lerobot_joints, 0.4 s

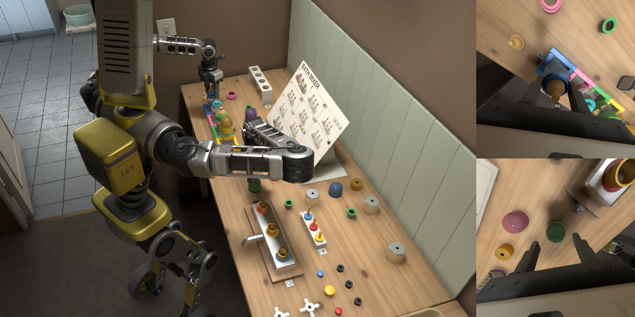R joints 108 64 -123 133 -96 73 141, 315 -237 79, 0 0 -100, -96 -29 0, 64. L joints 98 33 -106 77 99 -81 -143, 532 191 118, 0 0 -100, -10 -100 0, 49. Torso joints 407. Base. Camera -417 -860 1076, 52 50 -69, 67 -74 -3
{"right_j1.pos": 108.0, "right_j2.pos": 63.9, "right_j3.pos": -123.0, "right_j4.pos": 132.9, "right_j5.pos": -95.8, "right_j6.pos": 72.6, "right_j7.pos": 141.0, "right_grip.pos": 59, "left_j1.pos": 97.8, "left_j2.pos": 32.9, "left_j3.pos": -105.6, "left_j4.pos": 76.9, "left_j5.pos": 99.1, "left_j6.pos": -80.6, "left_j7.pos": -143.3, "left_grip.pos": 44, "t1.pos": 407.4, "forward.pos": 0.0, "left.pos": 0.0, "turn_left.pos": 0.0}

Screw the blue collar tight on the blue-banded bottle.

{"right_j1.pos": 108.0, "right_j2.pos": 63.9, "right_j3.pos": -123.0, "right_j4.pos": 132.9, "right_j5.pos": -95.7, "right_j6.pos": 72.6, "right_j7.pos": 140.9, "right_grip.pos": 59, "left_j1.pos": 96.7, "left_j2.pos": 33.2, "left_j3.pos": -103.7, "left_j4.pos": 77.0, "left_j5.pos": 97.8, "left_j6.pos": -81.6, "left_j7.pos": -163.0, "left_grip.pos": 40, "t1.pos": 407.3, "forward.pos": 0.0, "left.pos": 0.0, "turn_left.pos": 0.0}
